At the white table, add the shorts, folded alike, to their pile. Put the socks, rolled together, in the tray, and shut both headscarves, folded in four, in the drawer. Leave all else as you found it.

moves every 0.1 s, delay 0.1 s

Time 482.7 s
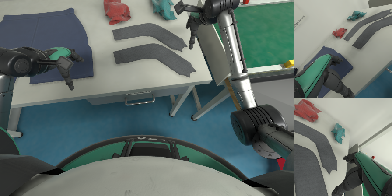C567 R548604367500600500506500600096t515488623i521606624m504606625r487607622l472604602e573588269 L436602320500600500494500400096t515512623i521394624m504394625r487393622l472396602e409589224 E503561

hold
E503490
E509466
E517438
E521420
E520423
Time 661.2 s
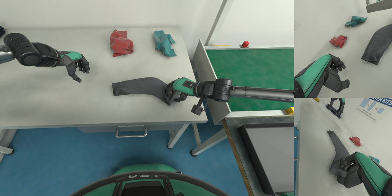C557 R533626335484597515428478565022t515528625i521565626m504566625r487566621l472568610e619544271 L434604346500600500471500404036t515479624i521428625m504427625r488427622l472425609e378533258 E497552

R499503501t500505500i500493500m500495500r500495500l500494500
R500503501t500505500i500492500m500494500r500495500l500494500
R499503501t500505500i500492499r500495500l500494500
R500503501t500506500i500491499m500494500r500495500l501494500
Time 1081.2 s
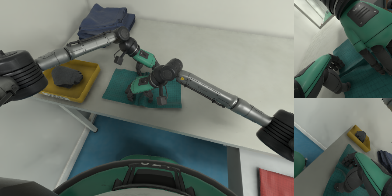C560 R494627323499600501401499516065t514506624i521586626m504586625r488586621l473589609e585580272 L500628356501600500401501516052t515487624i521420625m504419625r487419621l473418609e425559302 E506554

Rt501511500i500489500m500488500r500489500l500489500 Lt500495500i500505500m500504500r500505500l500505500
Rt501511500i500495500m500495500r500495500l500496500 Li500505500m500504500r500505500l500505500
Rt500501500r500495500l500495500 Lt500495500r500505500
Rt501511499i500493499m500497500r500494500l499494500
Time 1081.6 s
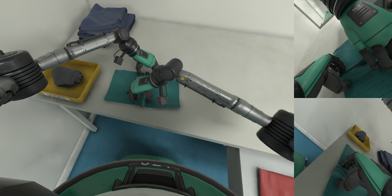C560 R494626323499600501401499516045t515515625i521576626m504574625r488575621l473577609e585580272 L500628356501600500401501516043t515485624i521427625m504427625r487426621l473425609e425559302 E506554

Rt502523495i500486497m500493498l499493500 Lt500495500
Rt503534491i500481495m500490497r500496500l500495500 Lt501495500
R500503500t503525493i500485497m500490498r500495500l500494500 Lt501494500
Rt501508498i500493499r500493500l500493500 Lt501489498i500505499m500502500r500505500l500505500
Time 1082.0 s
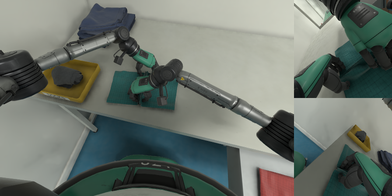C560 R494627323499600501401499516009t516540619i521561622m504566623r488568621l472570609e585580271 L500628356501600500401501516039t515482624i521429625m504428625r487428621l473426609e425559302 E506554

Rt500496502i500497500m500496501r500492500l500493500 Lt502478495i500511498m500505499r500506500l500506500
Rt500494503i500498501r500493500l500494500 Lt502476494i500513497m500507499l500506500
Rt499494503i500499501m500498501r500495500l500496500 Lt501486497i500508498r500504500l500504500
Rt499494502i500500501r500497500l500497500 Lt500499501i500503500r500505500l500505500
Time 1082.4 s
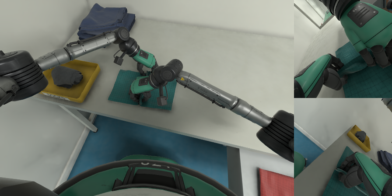C560 R494627323498600501401498516009t516536622i521559624m504561624r488559622l472562609e585580271 L500628356501600500401501516009t516461620i521439623m504435623r487434621l472432609e425560302 E506554

Ri500500501m500499501r500497500l500497500 Lt499506503m500501501r500505500l500505500
Rr500497500l500497500 Lt499507502i500500501r500505500l500504500
R501502500t500496502i500501501 Lt499506502m500501501l500503500
R501502500500501501500l500498500 Lt500505501i500499501r500503500l500503500
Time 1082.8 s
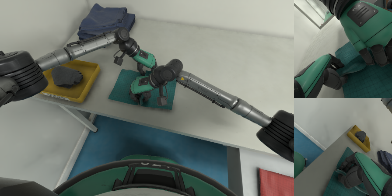C560 R494627323498600501401498516011t515533623i521558625m504560625r488556622l472558609e585580271 L500628356502600500401502516011t516465622i521440624m504437624r487440621l472438609e425560302 E506554

Rr500498500 Lt500505501m500500501
Ri500500501m500499501l500498500 L498503500499500500500t500505501
Ri500499500r500498500 Li500498501
Rm500498500 L499503500t500503501
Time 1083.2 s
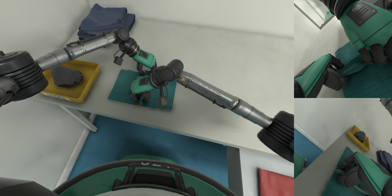C560 R494627323497600501401497517011t515533623i521558625m504559625r488554622l472556609e586580271 L500628356502600500401502516015t515469623i521440624m504437624r487442621l472440609e425560302 E506554

Rt500498501i500499500m500498500r500498500l500498500 L499503500500500500500
hold
Lt500503501
Ri500499500m500499500r500498500
Rt500499501l500499500
R501503500500500503500r500499500l500500499 L499503500499500497500
R502502500501499510500t500498500i500502500m500503500r500505500l499505500 L498502500498500491500i500497501r500497500l500497500
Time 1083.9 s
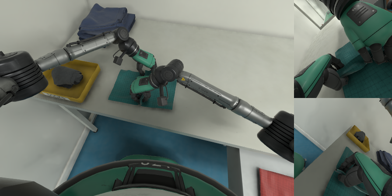C560 R494626323497600501401497517009t515533624i521557625m504557625r487552622l472553609e586580271 L500628356503600500401503516016t515469623i521440625m504437624r487442621l472440609e425560302 E506554

R503502499502500515500t500497500i500506500m500506500r500511500l500508500 L497501500497500486500t500502501i500496501m500498501r500494500l500494500
R503501499502500518500t500497500i500507500m500507500r501507499l500511500 L497501501497500483500i500497500r500493500l500493500
R502501500502500515500t500496501r500508499l500508500 L499501500497500485500
R499502501l500506500 L503502499
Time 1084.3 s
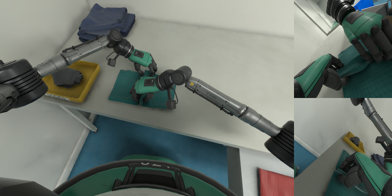C560 R494626323477597504404477516016t515532624i521563625m504563625r488560622l473563609e590582265 L500627357521598497404521516019t515470624i521436625m504435625r487436621l472434609e423564299 E506554

R497503501t500496501 L506503498499501497500t500502501
R497503501500500501500 L508503498
R498503501 L506503498
Rt499496501 Lt500503501
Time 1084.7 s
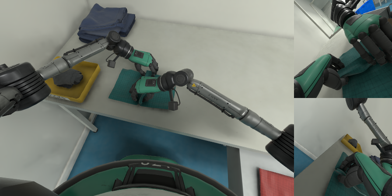C560 R493625323473596505405473516018t516531624i521564625m504564625r487564621l473567609e590583263 L502627356526597496405526516019t515470624i521435625m504435625r487435621l472433609e424566298 E506554

hold
Rt499496501
Rt499496501
R499504500 L501504500500500501500t501503501
R498504500498500493500t499495501 L501504500501500506500
R497505500497500486500 L502505499501500512500t501504501
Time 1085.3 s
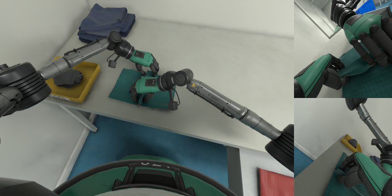C560 R493625323473596505405473516019t515530624i521564625m504564625r487565621l473567609e590584263 L502627356525597496405525516020t515470624i521435625m504435625r487435621l472433609e424566299 E506554

R497506501497500482500 L503506499502500517500e505485510
R498506501497500482500 L502506499503500518500
R500505501498500488500 L501506500502500513500
Rt500494501
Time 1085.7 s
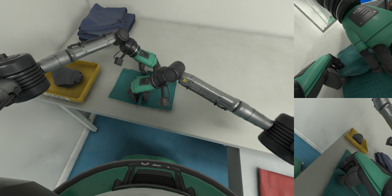C560 R492626323493600501402493517018t515531624i521564625m504564625r487565621l473567609e585581270 L503627356506600499402506517019t515470624i521435625m504435625r487435621l472433609e426560302 E506554

Rt500494501 L499504500t501505500
R501503500500500499500
Lt500505500m499499500
hold
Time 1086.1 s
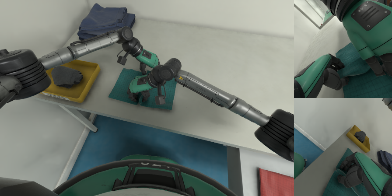C560 R492626323498600500401498517020t515529624i521564625m504564625r487565621l473567609e584580272 L503628356501600500401501517021t515472624i521436625m504436625r487435621l472433609e427559303 E506554

Lt500502500r500501500l500501500
Rt500500501i500497500m500497500r500498500l500497500 Lt500494499i500503499m500501500r500506500l500505500
Rt500504500i500495500m500495500r500496500l500495500 L498503500t501483496i500508498m500504499
Rt500505500i500495500m500495500l500495500 L497503500t503472491i500514496m501507498r500504500
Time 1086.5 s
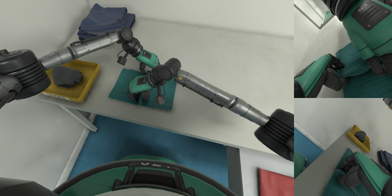C560 R492626323499600500401499517019t515529625i521563625m504563625r487564621l473565609e584580272 L503628356501600500401501517019t515471624i521437625m504436625r487438621l472436609e427559303 E506554

R501503500t500506500i500495500m500495500r500496500l500495500 L497503500t503473488i499514495m501508497l500502500
R501503500500500501500t500506500i500495500m500495500r500496500l500495500 L497502500t502479490i499511496m501508498r500502500l500503500
Rt500506500i500494500m500495500r500496500l500495500 L497502501500500499500m500507498
R501503499500500501500t501507500i500494500m500494500r500496500l500495500 L497502501t502481491i500512495r500503500l501502500
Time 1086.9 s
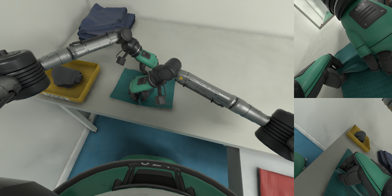C560 R493626323498600501401498517008t514534625i521557626m504557626r487558621l473559609e584580272 L502628356501600500401501517002t516458621i520442624m505440624r487441621l472440609e427560302 E506554

R501504499500500501500t501502499i500493499m500494499r500496500l500495500 L497502501t502480491i500513495m500507498l501502500
R501504500i500492498m500494499r500495500l500495500 L497502501i500514495r500502500l500502500
R502504500500500501500i500492498m500493499r500495500l500495500 L497502501499500499500m500507498
Rt501503499i500498499r500495500l500496500 L497502500t502479490i499515495m500508498r500502500l500502500
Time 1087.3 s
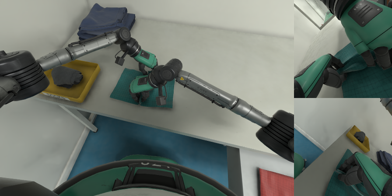C560 R493626323497600501401497517004t514533625i521553626m504552626r487553621l472553609e585580271 L501628356503600500401502517001t517458621i521442624m504441624r487444621l472442609e426560302 E506554

R502504500500500501500t502516496i499493497m500497498r500495500l500497500 L498502500
Rt503529490i498486494m501494496r500496500 L499502500500500500500i499516494r500502500
Rt505539483i498481491m501491494 Lt502477489m501508497r500502500l500502500
Li499516494
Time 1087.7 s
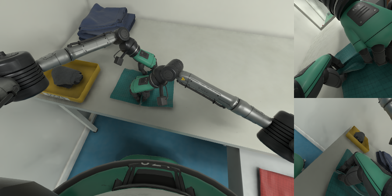C560 R493626323496600501402496517003t514533625i521551626m504551626r487549622l472549609e585580271 L501628356504600500401504517001t517458622i521442625m504442624r487446621l473444609e425560302 E506554

R501504500
Lm500508497
Li499517494r500501500
R500503500499500501500 L499502500t502476489m500509497
R500501500 L499500500499500500500t502476488i499517493l500501500
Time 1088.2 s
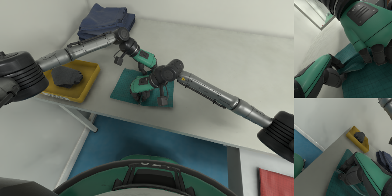C560 R493626323496600501401496517002t514534625i520553626m504551626r487549622l472549609e586580271 L501628356504600500401504517001t517459622i521443625m504443625r487447621l472445609e425560302 E506554

R500500500 L499499501t502475488i499517493r500501500
R500499500 L500499501t502474487i500518492m501509496r500502500l500502500
R500497499500500499500i499478490 L500497500
R500493499 L500494499
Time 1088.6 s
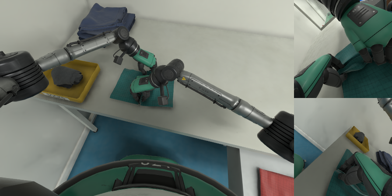C560 R493626323495600501402495517002t514535625i520553626m504551626r487549622l472549609e586580270 L501627356504600499401504517000t517459622i522443625m504444625r487449622l472447609e425560301 E506554

R500490500500500499500 L500490500t501474487i496518493
R500488500500500499500 L500488500
R500487500 L500487500
R500485500500500499500 L499486500m501508497
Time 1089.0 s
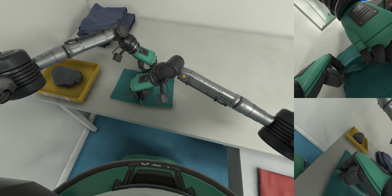C560 R493622323497600501401497516002t514535625i521553626m504551626r487549622l472549609e586579271 L501624356504600499401504517000t516459622i520443626m504445624r487449622l472447609e424559302 E506554

R500483500 L499483500t503473487
R499481500499500498500 L500481500
R499480500 L500479500i501519492m500508496r500501500l500501500
R499478500 L500478500e494488502
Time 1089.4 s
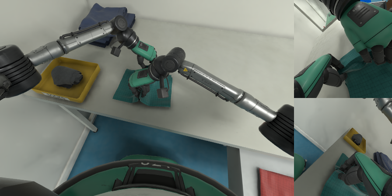C560 R493615323499600500401499517002t514535625i521553626m504551626r487549622l472549609e586578273 L501617356504600499401504517000t517458623i519442626m505445625r487450622l472447609e422557302 E506554

R500477499500500499500 L499476499500500501500i499520492m500509496
R500474500500500498500 L500475499i495519492
R500473500 L500474499
R500472501500500498500 L500473500t500473486r500501500l500501500
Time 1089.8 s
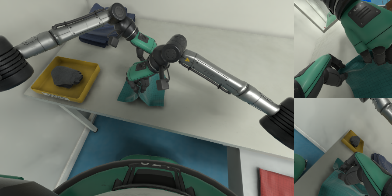C560 R493605323501600500401501517002t514535625i521553626m504551626r487549622l472549609e586575276 L501607356503600499401503517000t518458623i522443626m504447624r487450622l472448609e420552303 E506554

R500473500 L499472500i498520491
R500472500500500499500e499487511 L500472500
R500472500499500499500 L500472499
R500472500 L500472500
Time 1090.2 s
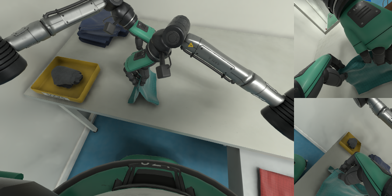C560 R493594323502600500401502517002t514535625i521553626m504551626r487549622l472549609e585570280 L501596356503600499401504517000t518458623i523443626m504447624r487451622l472449609e419548304 E506554

R499474500500500499500 L499474500
R500475500 L499475500e498487502
R500481500500500499500 L500481500
L500490500
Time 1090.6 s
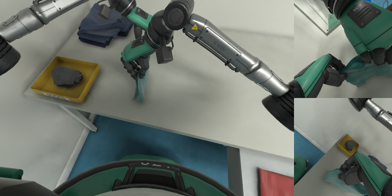C560 R493584323503600500401503517002t514535625i521553626m504551626r487549622l472549609e584566284 L500586356504600499401504517000t518458623i523443626m504447624r487451622l472449609e418544304 E506554

R500498499 L500498499500500500500
L500500500
hold
hold
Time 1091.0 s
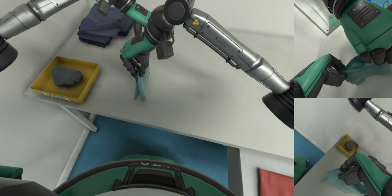C560 R493583323504600499401504517002t514535625i521553626m504551626r487549622l472549609e584565285 L500584356504600499401504517000t518458623i523443626m504447624r487451621l472449609e418542305 E506554

hold
hold
hold
hold
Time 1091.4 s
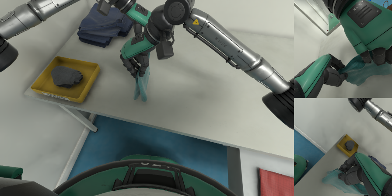C560 R493583323504600499401504517002t514535625i521553626m504551626r487549622l472549609e584565285 L500584356504600499401504517000t518458623i523443626m504447624r487451621l472449609e418542305 E506554

hold
hold
hold
B500499496
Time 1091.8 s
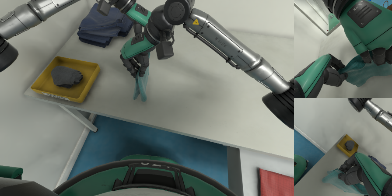C560 R493583323504600499401504517002t514535625i521553626m504551626r487549622l472549609e584565285 L500584356504600499401504517000t518458623i523443626m504447624r487451621l472449609e418542305 E506554

B499498487
B499497475
B498495462
B498493450
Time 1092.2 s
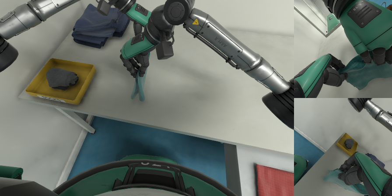C560 R493583323504600499401504517002t514535625i521553626m504551626r487549622l472549609e583565286 L501584356504600499401504517000t518458623i523443626m504447624r487451621l472449609e417542304 E506554

B497492440
B497492432
B496491425
B496489420
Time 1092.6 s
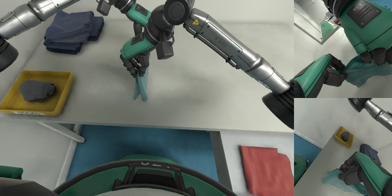C560 R493583323504600499401504517002t514535625i521553626m504551626r487549622l472549609e582565287 L500585356504600499401504517000t519458623i523443626m504447624r487451621l472449609e415542302 E506554

B496489416
B496489415
B496489416
B496489419
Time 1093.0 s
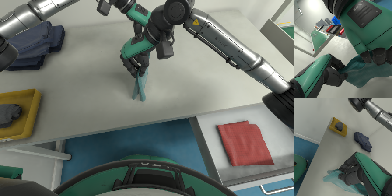C560 R493583323504600499401504517002t513535625i521553626m504552626r487549623l472549609e581565287 L500585356503600499401504517000t519458623i523443626m504447624r487451621l472449609e415542302 E506554

B497490424
B497491431
B497492440
B497494449
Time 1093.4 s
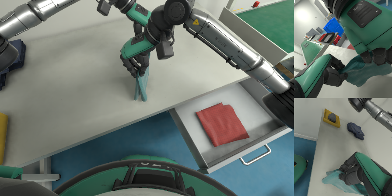C560 R493583323503600499401503517002t512535625i521552626m504552626r487549623l472549609e582565287 L500584356503600499401504517000t519458623i523443626m504447624r487451621l472449609e416542303 E506554

B498495460
B499496472
B500498486
hold
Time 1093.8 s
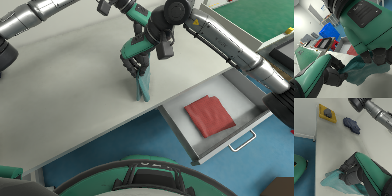C560 R493583323503600499401503517002t512535625i521552626m504552626r487549623l472549609e583565285 L500584356503600499401503517000t519458623i523443626m504447624r487451621l472449609e417542304 E506554

hold
hold
hold
hold
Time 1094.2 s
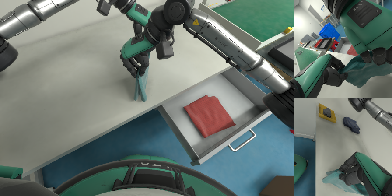C560 R493583323504600499401504517002t512535625i521552626m504552626r487549623l472549609e584565285 L500584356504600499401504517000t519458623i523443626m504447624r487451621l472449609e418542305 E506554

hold
hold
hold
hold
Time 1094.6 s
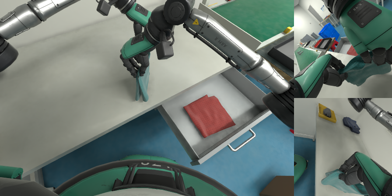C560 R493583323504600499401504517002t512535625i521552626m504552626r487549623l472549609e584565285 L500584356504600499401504517000t519458623i523443626m504447624r487451621l472449609e418542305 E506554

hold
E488499
E462496
E431492
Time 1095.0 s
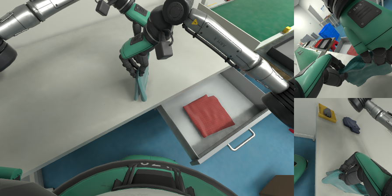C560 R492583323504600500401504515002t512535625i521552626m504552626r487549623l472549609e583565286 L498584356504600499401504515000t519458623i523443626m504447624r487451621l472449609e417542303 E505554

E409490
E408490
E430493
hold
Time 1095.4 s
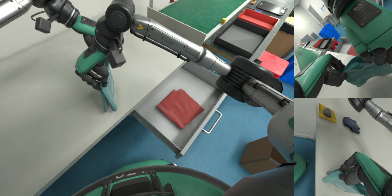C557 R463583314504600501402504482002t512535625i521552626m504552626r487549623l472549609e561565309 L458585348504600500402504482000t519458623i523443626m504447624r487451621l472449609e399543271 E485552

hold
hold
hold
hold
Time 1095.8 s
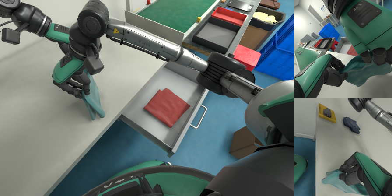C557 R455584310504600501404504472002t512535625i521552626m504552626r487549623l472549609e553566315 L447585343504600501404504472000t519458623i523443626m504447624r487451621l472449609e395543261 E480552

hold
hold
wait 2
R512500501500498499500 L509499500500498499500
R523500503501496498500 L518499501501496498500
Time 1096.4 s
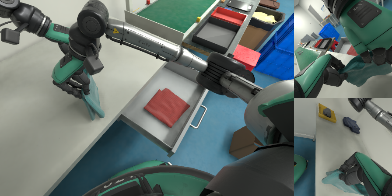C557 R455584310504600501404504472002t512535625i521552626m504552626r487549623l472549609e553566315 L447585343504600501404504472000t519458623i523443626m504447624r487451621l472449609e395543261 E480552

R532500505501495498500 L525500502501495498500
R534499506501494498500 L526500503502494498500
R535500507501493497500 L527500503502493497500
R535500507501492496500 L527500503502492496500
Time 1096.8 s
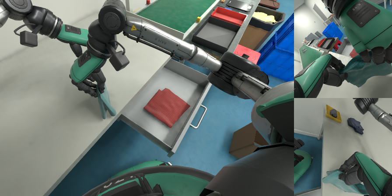C557 R468584312506600503407507465002t512535625i521552626m504552626r487549623l472549609e562565314 L457585344506600503407507465000t519458623i523443626m504447624r487451621l472449609e396544261 E480552

R537501507502492496500 L528501504502492496500
R539501509502492496500 L530501504502492496500e504500504
R540501510502492496500 L531500505502491496500
R540501510502491496500 L532500505503491496500
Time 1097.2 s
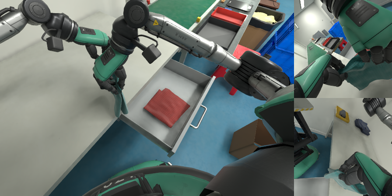C557 R483584315510599507412512455002t512535625i521552626m504552626r487549623l472549609e573563313 L469586346511599506412513455000t519458623i523443626m504447624r487451621l472449609e398546263 E480552

R541501511502491496500 L532501506503491496500
R541501512503491495500 L532502506503491496500
R541501513503491495500 L533501507504491496500
R541502514503491496500 L533502508504491496500
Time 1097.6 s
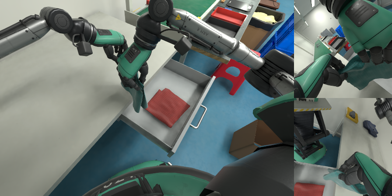C557 R500585320515598512419519445002t513535625i521552626m504552626r487549623l472549609e585560310 L482586348515598511419519445000t518458623i523443626m504447624r487451621l472449609e401546266 E480552

R541502515503492496500 L533502508504491496500e513500511
R541502516504492496500 L533502509504491496500e515500512
R540502516504491496500 L532502509505492496500
R540503517504491496500 L532503510505491496500
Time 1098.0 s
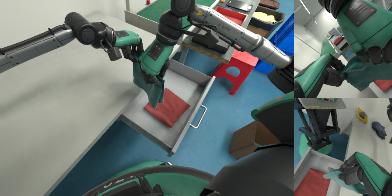C557 R516585326518597519427526437002t513535625i521552626m504552626r487549623l472549609e595555305 L495587352518597518427526436000t518458623i523442626m504447624r487451621l472449609e407546270 E480552

R540505518505491496500 L532504511505491496500
R540507520505491496500 L533505513505491496500
R541510521506491496500 L534509514506490496500
R541514522506491496500 L534513515507490496500
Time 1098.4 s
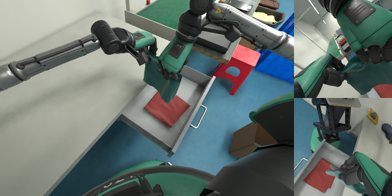C557 R532588334520594527437533430002t513535625i521552626m504552626r487549623l472549609e604550300 L508589357521594527437534430000t518458623i523442626m504447624r487451621l472449609e415550275 E480552

R540518523506491496500 L533518515507491496500
R536520522506492496500 L530520515507492497500
R530522520505494497500 L526521514506493498500
R525522517504495498500 L522522513504494498500e530513501
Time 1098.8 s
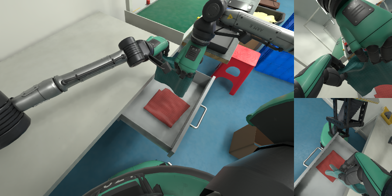C557 R548595343521590537447542426002t514535625i521552626m504552626r487549623l472549609e611545294 L521596363521590537447542427000t518458623i523442626m504447624r487451621l472449609e429561276 E480552

R520522514503497498500 L518523512503496498500e524504503
R516521511503498498500 L514523511503498498500e521500504
R512523509 L511523509e519502502
R510523508502499499500 L510523508502499499500e520506499
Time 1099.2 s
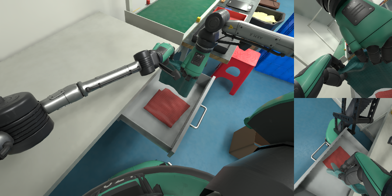C557 R556604349521588541452546426002t514535625i521552626m504552626r487549623l472549609e612545292 L528606368521588541451547426000t518458622i523442626m504447625r487451621l472449609e439564277 E480552

R508524507 L509524507
R507524506 L507524506501499499500
R505523505501500500500 L504522505
R503521503 L503521503
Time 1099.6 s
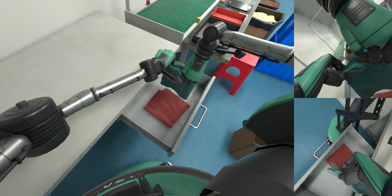C557 R559614352522588543452548426002t514535625i521552626m504552626r487549623l472549609e612547291 L532615371522588543452548426000t518458622i523442626m504447625r487451621l472449609e448566277 E480552

R502513501 L502513501
L500505500
hold
hold
